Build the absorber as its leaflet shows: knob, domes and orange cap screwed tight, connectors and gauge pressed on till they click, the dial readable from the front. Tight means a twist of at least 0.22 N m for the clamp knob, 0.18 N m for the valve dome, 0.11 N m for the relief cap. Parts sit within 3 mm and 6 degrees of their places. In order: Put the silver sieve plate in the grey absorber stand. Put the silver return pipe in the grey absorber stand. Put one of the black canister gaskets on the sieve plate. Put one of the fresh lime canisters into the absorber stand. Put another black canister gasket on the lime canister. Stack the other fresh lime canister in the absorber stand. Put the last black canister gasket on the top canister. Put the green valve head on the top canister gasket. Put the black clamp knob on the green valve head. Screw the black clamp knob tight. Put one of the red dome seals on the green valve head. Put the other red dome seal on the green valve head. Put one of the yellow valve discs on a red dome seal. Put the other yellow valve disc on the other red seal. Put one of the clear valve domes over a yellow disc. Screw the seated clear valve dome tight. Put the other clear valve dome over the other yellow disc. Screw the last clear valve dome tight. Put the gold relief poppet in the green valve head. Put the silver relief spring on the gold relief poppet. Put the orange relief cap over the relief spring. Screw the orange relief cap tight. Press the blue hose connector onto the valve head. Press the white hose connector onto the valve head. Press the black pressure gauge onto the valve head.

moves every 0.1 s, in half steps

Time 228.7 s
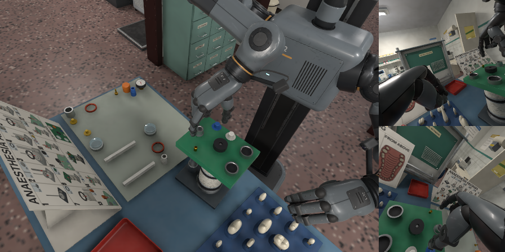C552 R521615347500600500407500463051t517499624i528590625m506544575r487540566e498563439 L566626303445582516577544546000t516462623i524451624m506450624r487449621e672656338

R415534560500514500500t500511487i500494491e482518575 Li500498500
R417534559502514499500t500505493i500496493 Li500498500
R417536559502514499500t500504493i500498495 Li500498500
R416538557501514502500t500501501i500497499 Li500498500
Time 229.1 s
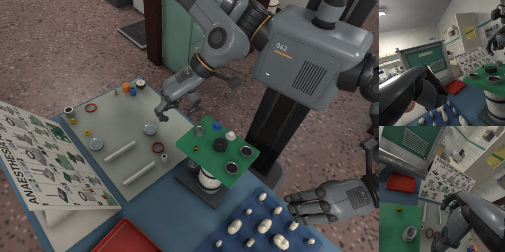C552 R500623362501600500403501474035t517511613i527581614m506544575r487540566e494568455 L566626303445582516577544546000t516462623i524451624m506450624r487449621e672656338

R418540556501514502500t500506500i499493499m500500497r500500498 L500500500i500498500
R420542555500514500500t500501500i500498500m500500499r500500501 Li500498500
R422544555500514500500t500504498i500497498m500500499r500500499 Li500498500
R421546557501514502500t501506498i500496498m500500497r500500497 Li500498500
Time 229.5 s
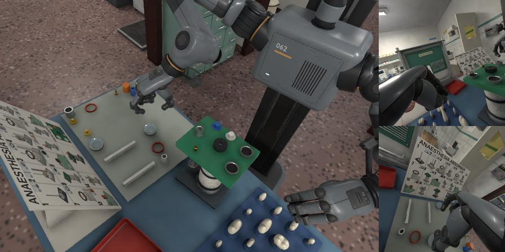C552 R482632374501600500401501485030t517514613i527577612m506544573r487540566e494575469 L566626303445582516578544546000t516462623i524451624m506450624r487449621e672656338

R420546555501514502500r500500497 Li500498500
R422546555500514500500t500497498i501504500m500500502r500500502e511512541 Li500498500
R422546555498514501500r500500503 Li500498500
R422546555498514501500t499494499 Li500498500
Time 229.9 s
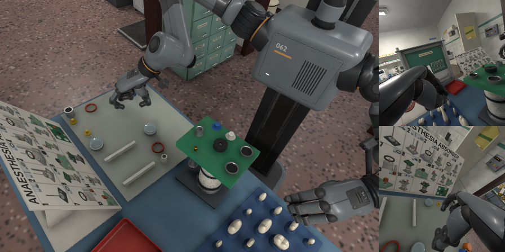C552 R464643386500600500400500495029t518515610i527578612m506544574r487540566e496578478 L566626303445582516578544546000t516462623i524451624m506450624r487449621e672656338

R420546555500514500500 Li500498500
R419546554501514502500 Li500498500
R422546555501514502500 Li500498500
R422546555498514501500 Li500498500
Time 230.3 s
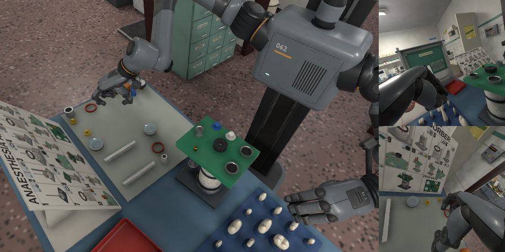C552 R447653399500600501400500506032t517513610i527580612m506544575r487540566e497581482 L566626303445582516578544546000t516462623i524451624m506450624r487449621e672656338

R420546555498514501500 Li500498500
R420548555501514502500 Li500498500
R422548555501514502500 Li500498500
R426544550500514500500e491506486 Li500498500
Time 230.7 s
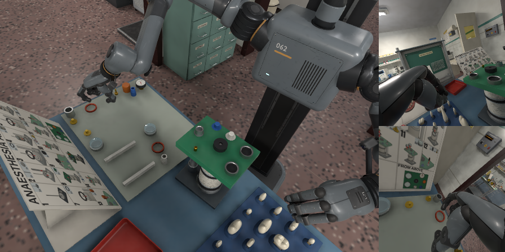C552 R429663411500600500401500516032t517513610i527580612m506544575r487540566e496584482 L566626303445582516578544546000t516462623i524451624m506450624r487449621e672656338

R436538543498512501500e491506485 Li500498500
R453524531499508503500e494502487 Li500498500
R474516519e496502491 Li500498500
R488504508e499502498 Li500498500
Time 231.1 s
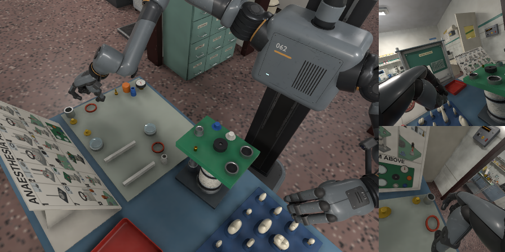C552 R419669418500600500403500522032t517513610i527580612m506544575r487540566e495585479 L566626303445582516578544546000t516462623i524451624m506450624r487449621e672656338

R499502503500502500500e498506501 Li500498500
Re500500500 Li500498500
Li500498500
Li500498500
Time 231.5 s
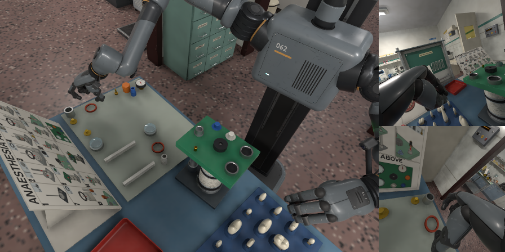C552 R418670418500600500403500523032t517513610i527580612m506544575r487540566e494585479 L566626303445582516578544546000t516462623i524451624m506450624r487449621e672656338

Li500498500
Li500498500
Li500498500
Li500498500
Li500498500
R500502500 Li500498500
R497514499 Li500498500
R496528500 Li500498500
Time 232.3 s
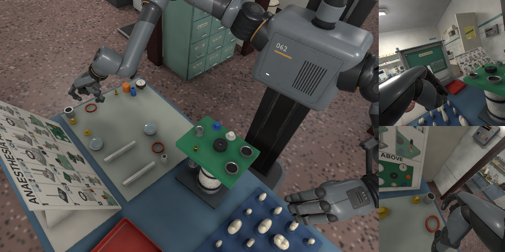C552 R418672418500600500403500523032t517513610i527580612m506544575r487540566e494585478 L566626303445582516578544546000t516462623i524451624m506450624r487449621e672656338

R496544502 Li500498500
R498550501 Li500498500
R500540500 Li500498500
R501526502 Li500498500
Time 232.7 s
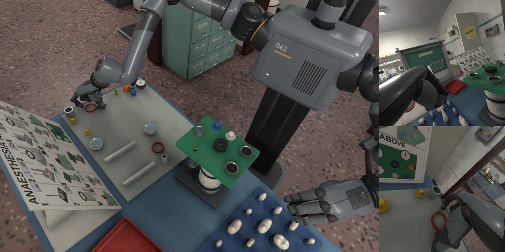C552 R418680418500600500403500523032t517513610i527580612m506544575r487540566e492588475 L566626303445582516578544546000t516462623i524451624m506450624r487449621e672656338

R501512502 Li500498500
Li500498500
Li500498500
Li500498500
R500508500t500503498i500497498 Li500498500
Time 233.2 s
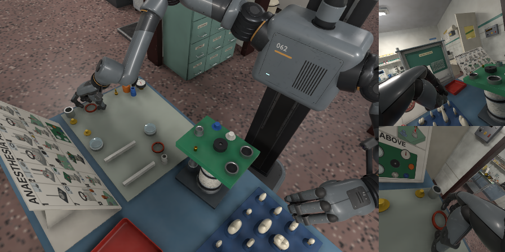C552 R418681418499600500403500523032t517513610i527580611m506544575r487540566e492589475 L566626303445582516577544546000t516462623i524451624m506450624r487449621e672656338

Rt500505498i499495498 Li500498500
R501508502 Li500498500
R499506503t500504499i499496500 Li500498500
Rt500505500i499495500 Li500498500
R501504502t500500499i500499500 Li500498500
